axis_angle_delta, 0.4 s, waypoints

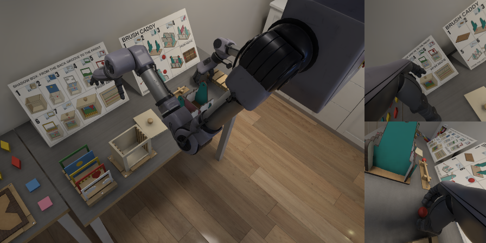R 497 -170 840, 0 0 -100, 50 87 0, 38, tips 14 20 124, 23 74 125, 5 74 125, -11 40 65, -27 38 59. L 540 330 1090, 0 0 -100, -100 0 0, 96, tips 15 12 123, 26 -105 124, 5 -106 125, -16 -106 122, -40 -102 103. Base. Camera -137 674 1828, 41 -46 -79, -70 -72 5

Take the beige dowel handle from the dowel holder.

right position: 0.0 0.0 -0.1; rotation: -0.18 -0.92 -0.33 0.1; gripper: 3.2; thumb: 0.1 0.5 0.0; index: 0.0 -0.4 0.0; middle: 0.0 -0.5 0.0; ring: 0.0 0.0 -0.1; little: 0.0 0.0 0.0
base: 0.0 0.0 0.0
